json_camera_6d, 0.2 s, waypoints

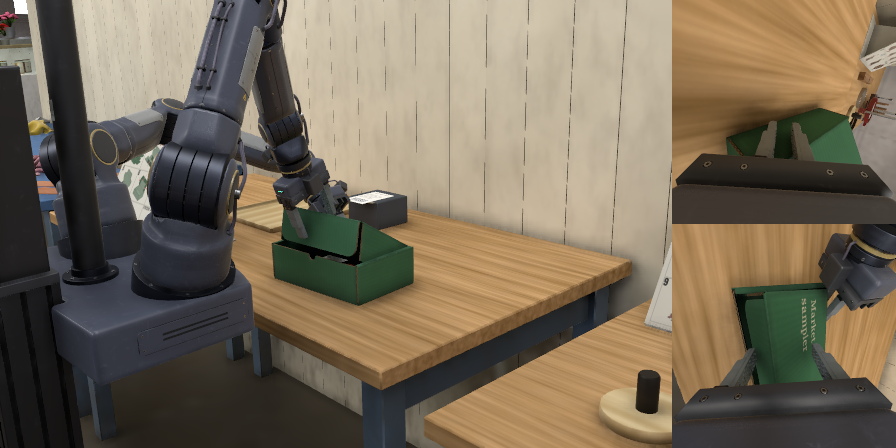R -41 -7 1521, 30 82 49, 65 -55 53, 79. L 30 41 1653, 52 80 -30, 47 -57 -68, 20. Base. Camera 531, -4 -96 -27
{"right": {"position": [-0.041, -0.007, 1.521], "rotation": [-0.703, -0.162, 0.692, 0.647, -0.550, 0.528], "gripper": 0.079}, "left": {"position": [0.030, 0.041, 1.653], "rotation": [0.710, -0.215, 0.670, 0.469, -0.566, -0.678], "gripper": 0.020}, "base": [0.000, 0.000, 0.000]}

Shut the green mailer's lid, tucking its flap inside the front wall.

{"right": {"position": [-0.040, 0.016, 1.527], "rotation": [-0.703, -0.164, 0.692, 0.673, -0.466, 0.574], "gripper": 0.085}, "left": {"position": [0.030, 0.041, 1.653], "rotation": [0.710, -0.215, 0.671, 0.469, -0.566, -0.678], "gripper": 0.020}, "base": [0.000, 0.000, 0.000]}
